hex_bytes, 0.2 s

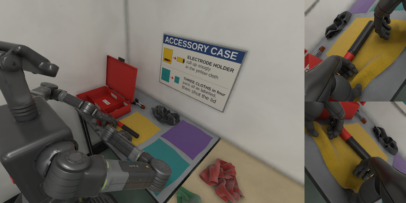R -154 745 626, 0 100 1, 43 -1 90, 42, tips 16 23 123, 21 79 125, 4 80 125, -13 80 122, -28 82 109. L -261 745 756, 1 100 1, -91 1 -41, 29, tips 16 -34 121, 21 -78 125, 4 -78 124, -12 -80 122, -27 -82 109. Base. Camera 1559, 3 55 83, 100 -5 0

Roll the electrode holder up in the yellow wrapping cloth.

80080E8028008008007897FB80D8018027EE8088007ED7FE8007EF8008007EE8018097EE800800800800C5A7F885281C8037EE7FF80080080080081F8008008207FF800800800
